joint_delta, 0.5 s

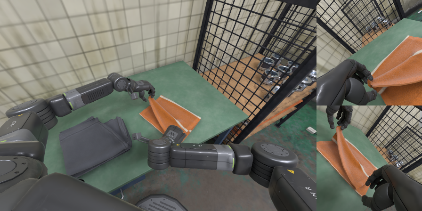R joints 58 2 -100 105 10 -108 108, 364 75 907, 21 -4 -98, 97 -15 21, 24, tips 15 27 124, 21 66 125, 4 66 125, -12 67 122, -28 69 109. L joints 47 53 -58 86 75 -36 -12, 558 265 925, 17 -12 -98, -81 54 -21, 24, tips 15 -27 125, 21 -66 125, 4 -66 125, -12 -67 122, -28 -68 109. Torso joints 390. Base. Head 20 49. Camera 66 29 1479, 62 22 -75, 34 -94 0

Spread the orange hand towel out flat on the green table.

R500500500500500500500501t500499500i500500500m500500500r500500500l500500500 L489489498482501515485501t500500500i500500501m500500500r500500500l500501501 B500500500 E499499
